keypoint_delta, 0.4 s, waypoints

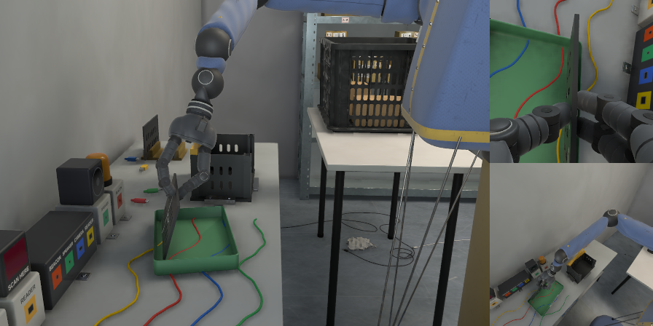R -152 382 1016, -25 85 -47, -93 -35 -14, 0, tips 0 -10 176, 15 12 178, -15 12 178. Base. Camera 516, 0 30 95, 100 0 0

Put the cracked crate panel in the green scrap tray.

R500515500498499499498499500t500530483i500477489m500477488 B500500500
